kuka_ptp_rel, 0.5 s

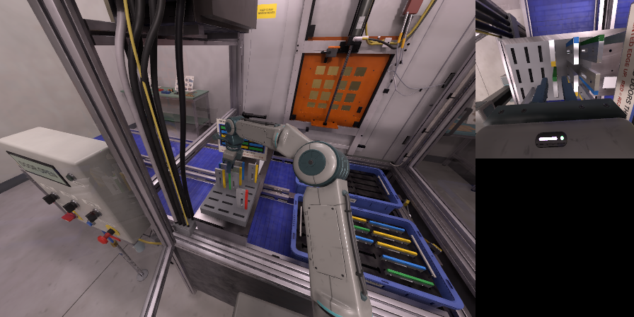R joints -9 45 48 69 -27 74 145, 562 371 1139, 0 14 -99, 100 -5 0, 27. Torso joints 587. Base. Head 16 35. Camera 8 174 1615, 78 23 -58, 28 -96 0

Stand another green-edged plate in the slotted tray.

PTP_REL {A1 0.48, A2 0.55, A3 -1.29, A4 4.27, A5 -0.18, A6 -5.39, A7 0.98}
GRIP(0.1)
